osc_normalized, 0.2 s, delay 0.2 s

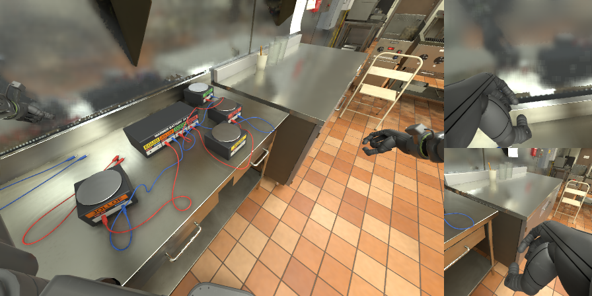R 560 -358 209, 20 51 -84, 94 -34 2, 10, tips 14 24 91, 14 56 92, 5 37 62, -8 34 55, -18 33 50. L 533 751 212, 56 -24 -79, -31 -95 6, 10, tips 14 -24 90, 14 -55 91, 5 -36 62, -8 -34 55, -18 -33 50. Base. Head 10 45. Camera 132 15 562, 70 12 -71, 17 -98 0

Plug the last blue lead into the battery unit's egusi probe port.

[-0.001, 0.003, 0.001, 0.000, 0.000, 0.000, 0.75, 0.000, 0.000, 0.000, 0.000, 0.000, 0.000, 0.000, 0.000, 0.000, 0.000, 0.000, 0.000, 0.000, 0.000, 0.000, -0.101, -0.014, -0.260, 0.021, 0.121, 0.278, 0.76, 0.000, 0.000, 0.000, 0.000, 0.000, 0.000, 0.000, 0.000, 0.000, 0.000, 0.000, 0.000, 0.000, 0.000, 0.000, 0.000, 0.000, 0.000, 0.000, 0.000]
